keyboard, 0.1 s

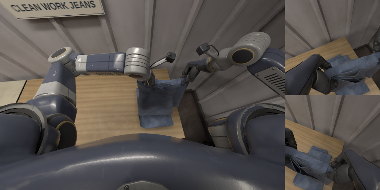R 204 405 256, -30 89 -33, -4 34 94, 4, tips 19 34 126, 22 53 126, 4 53 127, -13 47 122, -28 49 110. L 55 426 241, 35 90 -27, 14 -33 -93, 11, tips 13 -28 124, 21 -54 127, 4 -54 127, -12 -48 122, -28 -88 109. Base. Head 0 66. Camera 1673, 0 91 41, 100 0 0

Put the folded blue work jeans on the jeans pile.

R> w1 x4 L> w1 x11 B -13 -1 0.0
